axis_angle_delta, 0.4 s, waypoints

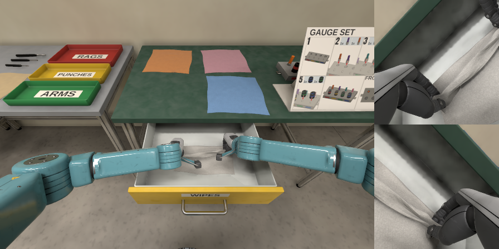R 534 -168 713, 1 0 -100, 100 2 1, 1, tips 15 42 123, 18 58 125, 5 58 125. L 507 34 715, 2 -1 -100, -100 1 -2, 0, tips 16 -44 123, 17 -57 126, 4 -49 123. Base. Head 0 49. Camera 165 0 1310, 66 0 -75, 0 -100 0

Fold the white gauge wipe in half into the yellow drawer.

right position: 0.0 0.0 -0.4; rotation: 0.82 0.51 -0.25 0.1; gripper: 0.0; thumb: 0.3 2.3 -1.1; index: 0.1 -1.8 -0.7; middle: 0.0 -0.7 -0.4
left position: 0.0 0.0 -0.6; rotation: 0.87 0.49 0.10 0.2; thumb: 0.2 -2.3 -1.1; index: 0.3 1.9 -0.8; middle: 0.1 0.2 -0.3
